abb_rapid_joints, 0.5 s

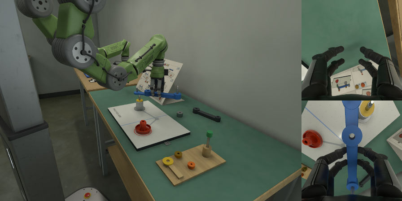R joints 0 -16 55 78 108 161 83, 461 -200 146, 0 -1 -100, 91 43 0, 19, tips 19 -16 146, 18 19 146, -18 19 146, -18 -17 146. L joints 5 32 16 52 136 125 -8, 629 243 99, 1 0 -100, 76 64 0, 38, tips 18 27 147, 18 -27 147, -18 -27 147, -18 27 147. Torso joints 822. Base. Camera -227 -744 461, 70 60 -38, 66 -75 2
T_ROB_R: MoveAbsJ [0.2,-15.5,55.0,78.0,108.4,160.7,83.3], vmax, fine, tool0;
T_ROB_R: g_MoveTo 19.3;
T_ROB_R: Set_thumb [18.8,-16.2,146.0];
T_ROB_R: Set_index [18.4,19.1,146.1];
T_ROB_R: Set_middle [-18.4,18.7,145.9];
T_ROB_R: Set_ring [-18.4,-16.7,145.6];
T_ROB_L: MoveAbsJ [4.8,32.4,15.9,52.4,136.5,124.7,-8.3], vmax, fine, tool0;
T_ROB_L: g_MoveTo 38.4;
T_ROB_L: Set_thumb [18.4,27.3,146.6];
T_ROB_L: Set_index [18.4,-27.1,146.7];
T_ROB_L: Set_middle [-18.4,-27.0,146.7];
T_ROB_L: Set_ring [-18.4,27.2,146.7];
Set_torso [822.0];
Set_base [0.0,0.0,0.0];

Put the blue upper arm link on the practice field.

T_ROB_R: MoveAbsJ [-11.0,-15.3,51.5,82.1,104.8,165.2,124.6], vmax, fine, tool0;
T_ROB_R: g_MoveTo 4.6;
T_ROB_R: Set_thumb [18.7,10.0,132.6];
T_ROB_R: Set_index [18.4,-19.0,124.8];
T_ROB_R: Set_middle [-18.4,-17.0,126.0];
T_ROB_R: Set_ring [-18.4,18.5,125.3];
T_ROB_L: g_MoveTo 38.3;
T_ROB_L: Set_index [18.4,-27.4,146.6];
T_ROB_L: Set_middle [-18.4,-27.0,146.6];
T_ROB_L: Set_ring [-18.4,27.2,146.6];
Set_base [0.1,0.1,0.0];
